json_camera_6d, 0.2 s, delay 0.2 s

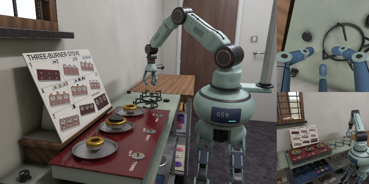R 94 -65 1630, 0 98 22, -34 20 -92, 44, tips 0 -30 146, 26 15 147, -26 15 146. Base. Camera 408, 0 -97 -23
{"arm": {"position": [0.094, -0.065, 1.630], "rotation": [0.940, 0.075, -0.332, -0.341, 0.202, -0.918], "gripper": 0.044, "thumb": [0.000, -0.030, 0.146], "index": [0.026, 0.015, 0.147], "middle": [-0.026, 0.015, 0.146]}, "base": [0.000, 0.000, 0.000]}

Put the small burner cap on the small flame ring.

{"arm": {"position": [0.106, -0.032, 1.692], "rotation": [0.941, 0.086, -0.329, -0.340, 0.215, -0.916], "gripper": 0.044, "thumb": [0.000, -0.030, 0.146], "index": [0.026, 0.015, 0.146], "middle": [-0.026, 0.015, 0.146]}, "base": [0.000, 0.000, 0.000]}
